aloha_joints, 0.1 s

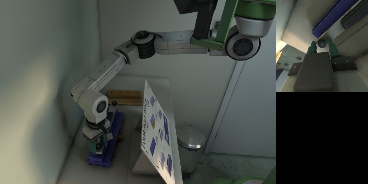R joints -12 82 -108 69 -91 70 -87, 692 423 108, 0 0 -100, -18 -98 0, 42. Torso joints 506. Base. Camera 303 832 769, 39 -72 -57, -86 -51 5
[-0.214, 1.434, -1.893, 1.205, -1.585, 1.219, -1.513, 0.45, 0.506, 0.000, 0.000, 0.000]

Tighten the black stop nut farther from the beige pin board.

[-0.212, 1.435, -1.894, 1.207, -1.585, 1.220, -1.513, 0.03, 0.506, 0.000, 0.000, 0.000]
